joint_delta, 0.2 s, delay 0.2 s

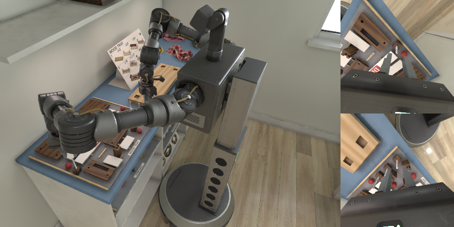R joints 110 -11 -104 111 -66 12 145, 361 55 140, 0 0 -100, -92 39 0, 30. L joints 121 66 -129 99 -78 10 71, 454 531 140, 0 0 -100, 75 66 0, 30. Torso joints 727. Base. Camera -208 867 948, 35 -66 -67, -87 -49 3

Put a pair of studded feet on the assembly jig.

R442487455485512440484500 L428504501498561463523500 B500500500
